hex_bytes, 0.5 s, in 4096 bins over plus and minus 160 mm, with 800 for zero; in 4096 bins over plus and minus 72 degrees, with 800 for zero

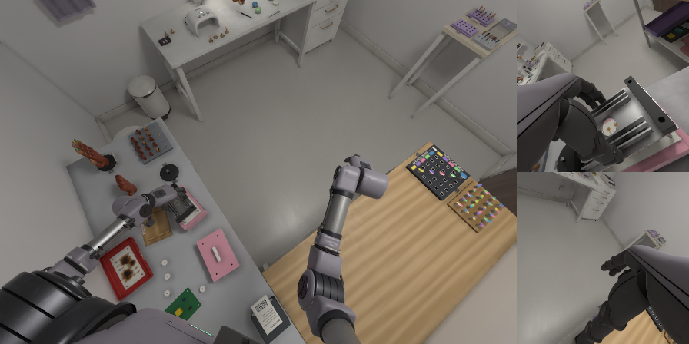R 337 737 279, 0 100 0, 38 0 93, 96, tips 15 -12 123, 26 105 124, 5 106 125, -16 106 122, -40 102 103. L -364 897 205, 0 100 0, -71 0 -70, 73, tips 15 -2 125, 24 -90 126, 5 -90 126, -12 -43 56, -28 -40 51. Base. Camera 1052, 0 93 36, 100 0 0

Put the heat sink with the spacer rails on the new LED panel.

8008008008008008000008008008008008008008008008008008008008008008007FF7FF89780080080065B800800800800800800800800800800800800800800800800800800
